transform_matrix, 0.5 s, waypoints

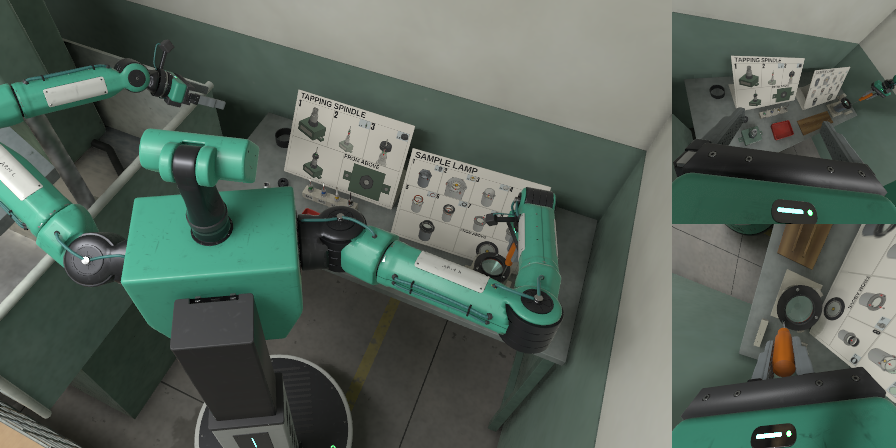R 168 -725 1080, -1 -1 -100, 100 3 -1, 25. L 562 42 1345, 23 -78 -58, -85 -45 27, 110. Base. Camera -562 -188 2283, 59 -5 -81, -9 -100 -1
right matrix: -0.030 0.999 -0.014 0.168 1.000 0.030 -0.006 -0.725 -0.005 -0.014 -1.000 1.080; gripper: 0.025
left matrix: 0.473 -0.850 0.234 0.562 -0.430 -0.454 -0.780 0.042 0.769 0.268 -0.580 1.345; gripper: 0.110
base: 0.000 0.000 0.000

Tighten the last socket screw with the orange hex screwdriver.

right matrix: 0.871 0.490 -0.011 0.168 0.490 -0.871 -0.007 -0.727 -0.013 0.001 -1.000 1.080; gripper: 0.000
left matrix: 0.472 -0.850 0.235 0.562 -0.429 -0.454 -0.781 0.042 0.770 0.268 -0.579 1.345
